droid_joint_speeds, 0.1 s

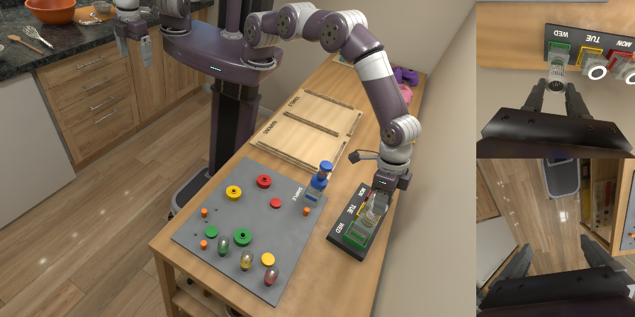R joints -13 3 9 129 0 38 13, 326 -126 1196, 0 0 -100, 0 100 0, 94. L joints 63 62 4 60 -7 39 22, 314 734 1063, 5 27 -96, -99 17 0, 41. Torso joints 882. Base. Camera 940 590 1641, -65 -31 -69, -52 85 10

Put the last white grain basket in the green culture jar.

[-0.01, 0.00, 0.00, 0.00, 0.00, 0.00, 0.01, 0.00, 0.00, 0.01, 0.00, -0.01, 0.00, 0.01, -0.01, 0.63, 0.000, 0.000, 0.000, 0.00]
